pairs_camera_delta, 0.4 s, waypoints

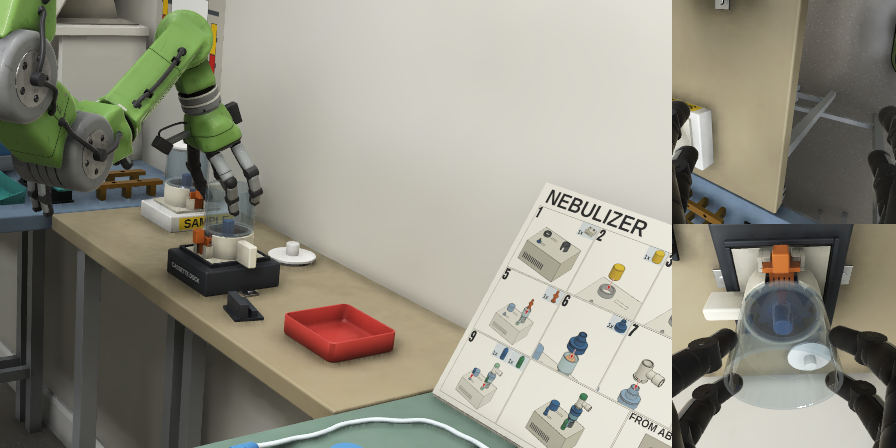R -162 -44 1708, 22 85 48, -58 -28 77, 63, tips 19 -40 146, 18 39 146, -18 39 146, -18 -40 146. L -399 -65 1759, 27 83 48, -72 51 -47, 126, tips 18 74 147, 18 -74 147, -18 -74 147, -18 74 147. Base. Camera 579, 9 -96 -28

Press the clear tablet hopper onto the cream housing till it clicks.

R: position x=+0 y=+5 z=+2 grip=-15 thumb thumb_x=+0 thumb_y=+29 thumb_z=-7 index index_x=+2 index_y=-43 index_z=-14 middle middle_x=+2 middle_y=-41 middle_z=-13 ring ring_x=+2 ring_y=+42 ring_z=-13 | L: position x=+0 y=+0 z=+0 index index_x=+0 index_y=+0 index_z=+0 middle middle_x=+0 middle_y=+0 middle_z=+0 | base forward=+0 left=+0 turn_left=+0.0
